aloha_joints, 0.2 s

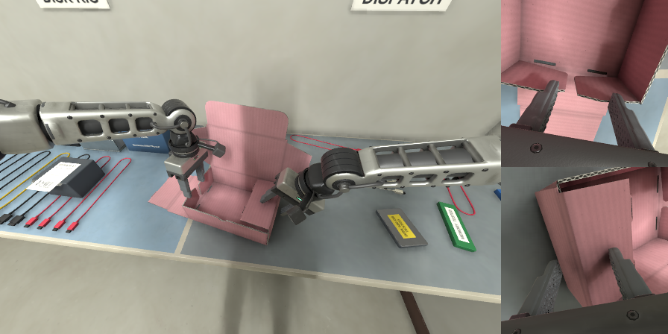R joints 88 47 -109 123 -113 44 -77, 384 -65 79, 22 46 -86, 26 82 50, 55. L joints 90 36 -103 94 -88 81 -52, 448 161 83, -8 4 -100, -94 34 9, 58. Torso joints 457. Base. Head 0 45. Camera 119 -1 483, 71 0 -70, 0 -100 0
[1.571, 0.626, -1.802, 1.639, -1.533, 1.416, -0.915, 0.53, 1.528, 0.812, -1.906, 2.147, -1.973, 0.774, -1.347, 0.50, 0.457, 0.000, 0.000, 0.000, -0.002, 0.783]

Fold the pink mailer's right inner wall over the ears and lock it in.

[1.548, 0.619, -1.814, 1.619, -1.541, 1.398, -0.926, 0.55, 1.588, 0.603, -1.952, 2.124, -2.069, 1.046, -1.132, 0.41, 0.455, 0.000, 0.000, 0.000, -0.003, 0.783]
